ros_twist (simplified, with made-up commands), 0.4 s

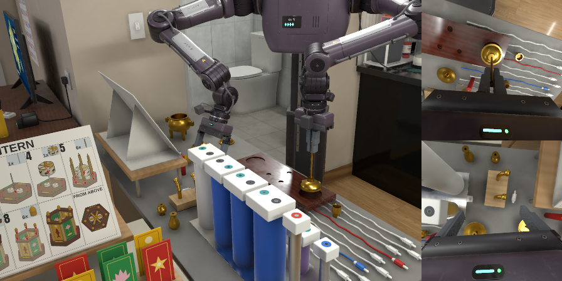R 413 -257 151, 37 -21 -91, -50 -87 0, 110. L 369 76 196, 0 0 -100, 50 87 0, 6. Base. Camera 1552 199 733, -86 -33 -39, -34 94 -5

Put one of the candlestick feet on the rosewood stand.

right_twist: {linear: {x: 0.000, y: 0.000, z: 0.000}, angular: {x: 0.00, y: 0.00, z: 0.00}}
right_gripper: {position: 0.110}
left_twist: {linear: {x: 0.002, y: 0.001, z: -0.023}, angular: {x: 0.01, y: 0.03, z: 0.00}}
left_gripper: {position: 0.000}
cmd_vel: {linear: {x: 0.000, y: 0.000}, angular: {z: 0.000}}
